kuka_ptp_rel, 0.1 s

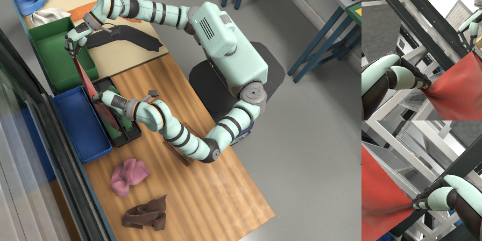R joints 116 55 -35 82 84 -101 72, 711 -154 1137, 44 14 -89, 89 5 45, 0, tips 14 38 105, 19 43 106, 6 37 105. L joints 106 45 -19 76 92 -70 26, 706 60 1165, 44 -56 -70, -54 45 -71, 0, tips 11 -40 104, 18 -39 104, 3 -41 107. Torso joints 72. Base. Camera 741 506 1938, -27 -31 -91, -87 49 8

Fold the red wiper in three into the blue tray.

R: PTP_REL {A1 0.22, A2 -0.37, A3 -0.54, A4 -0.89, A5 -2.18, A6 0.50, A7 -0.69}
L: PTP_REL {A1 -0.22, A2 -0.71, A3 -0.33, A4 -0.70, A5 -1.66, A6 1.21, A7 -0.37}
